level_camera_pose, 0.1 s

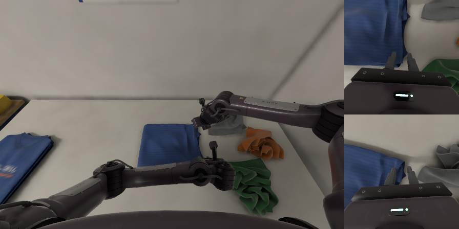R 150 607 431, -8 92 38, 95 -4 31, 31. L 150 610 235, -4 82 57, 100 5 0, 30. Base. Head 0 50. Camera 1480, 0 77 64, 100 0 0
R537652358492592538595496531031 L537652309496582557600505500030 B500500500 E500500

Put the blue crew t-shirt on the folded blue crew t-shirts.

R537651358489594533578487561067 L537653309495582557600506500070
